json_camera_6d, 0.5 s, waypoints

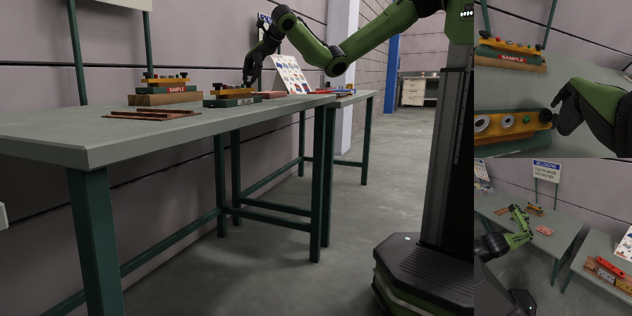R 46 -266 1119, -18 98 12, -50 -19 84, 1, tips 8 42 116, 16 74 127, 7 43 72, -10 41 63. Base. Camera 944, -2 -97 -24
{"arm": {"position": [0.046, -0.266, 1.119], "rotation": [-0.847, -0.095, -0.523, -0.500, -0.195, 0.844], "gripper": 0.001, "thumb": [0.008, 0.042, 0.116], "index": [0.016, 0.074, 0.127], "middle": [0.007, 0.043, 0.072], "ring": [-0.010, 0.041, 0.063]}, "base": [0.000, 0.000, 0.000]}

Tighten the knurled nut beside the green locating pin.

{"arm": {"position": [0.045, -0.260, 1.115], "rotation": [-0.844, -0.090, -0.529, -0.506, -0.193, 0.841], "gripper": 0.025, "thumb": [0.015, 0.019, 0.124], "index": [0.016, 0.074, 0.126], "middle": [0.006, 0.043, 0.074], "ring": [-0.010, 0.040, 0.066]}, "base": [0.000, 0.000, 0.003]}
